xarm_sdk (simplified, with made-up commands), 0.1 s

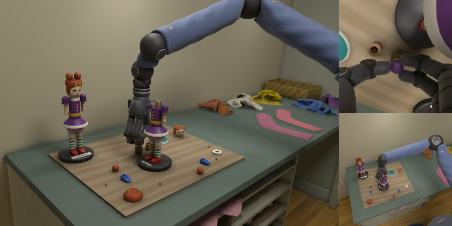R 832 13 54, 1 0 -100, -11 99 0, 13, tips 0 -19 158, 15 16 160, -15 16 160. Camera 290 885 488, 42 -86 -30, -89 -46 6
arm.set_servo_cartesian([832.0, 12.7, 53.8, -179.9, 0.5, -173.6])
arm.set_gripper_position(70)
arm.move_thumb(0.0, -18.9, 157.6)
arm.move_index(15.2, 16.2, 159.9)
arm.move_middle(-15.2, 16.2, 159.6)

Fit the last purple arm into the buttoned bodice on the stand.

arm.set_servo_cartesian([832.2, 12.7, 66.2, -179.9, 0.5, -173.6])
arm.set_gripper_position(0)
arm.move_thumb(0.0, -16.8, 156.4)
arm.move_index(15.2, 14.0, 158.9)
arm.move_middle(-15.2, 14.0, 158.9)
